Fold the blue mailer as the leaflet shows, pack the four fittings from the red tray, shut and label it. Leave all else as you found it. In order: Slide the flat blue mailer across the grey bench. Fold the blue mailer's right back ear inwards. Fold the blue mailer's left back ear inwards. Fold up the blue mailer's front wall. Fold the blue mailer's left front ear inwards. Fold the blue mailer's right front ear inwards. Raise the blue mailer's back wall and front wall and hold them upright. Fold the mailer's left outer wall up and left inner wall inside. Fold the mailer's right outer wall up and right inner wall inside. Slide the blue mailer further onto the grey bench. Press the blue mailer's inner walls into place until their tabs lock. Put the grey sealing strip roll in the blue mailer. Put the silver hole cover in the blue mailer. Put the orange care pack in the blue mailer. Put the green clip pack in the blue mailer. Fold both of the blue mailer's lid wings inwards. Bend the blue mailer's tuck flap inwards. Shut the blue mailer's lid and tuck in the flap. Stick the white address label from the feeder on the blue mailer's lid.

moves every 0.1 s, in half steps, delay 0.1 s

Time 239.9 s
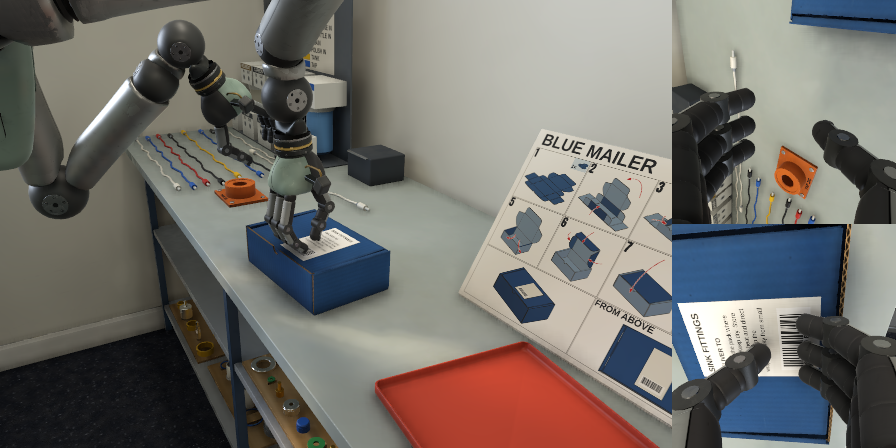C522 R489589460508599506418510444020t500480645i523518646m500518646r477518647e503483395 L464565509546583532432556452045t500532645i523470647m500470647r477469646e374581489

R500524496500498500500
R498514499
R510482503t500496500i500504500m500504500r500504500
R529448506t500493500i500508501m500509501r500509501
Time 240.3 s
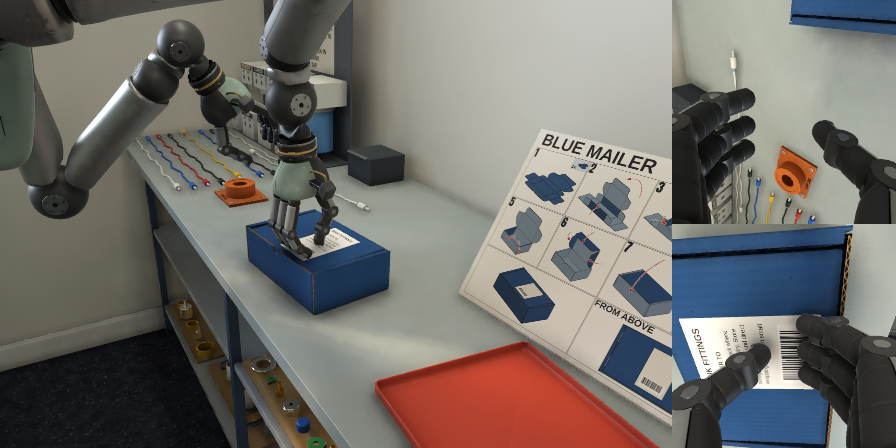C522 R490591459508599506419510443020t500480645i523518646m500518646r477518646e503484393 L464565509546583532432556452045t500532645i523470647m500470647r477469646e374581489

R542426497502502501500t500490500i500510500m500511500r500511500e499454475
R542430476502506505500t500488500i500511500m500511500r500511500e505454451
R541440451504508509500t500487500i500511500m500511500r500511500
R541452429505510512500t500489500i500510500m500510500r500510500
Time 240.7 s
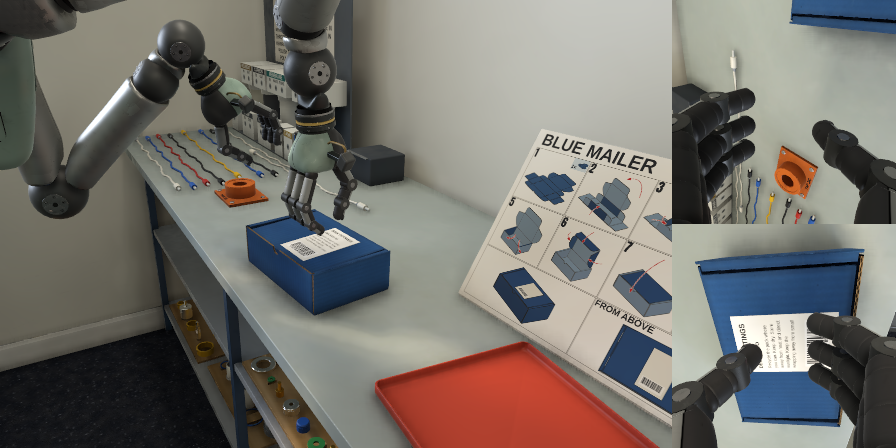C522 R498578458507600507417509445039t500472645i523528647m500528647r477528647e504476387 L464565509546583532432556452045t500532645i523470647m500470647r477469646e374580489

R539460416504512513500t500492500i500507500
R538464414505512516500
R535464415505512516500
R534462416506512514500
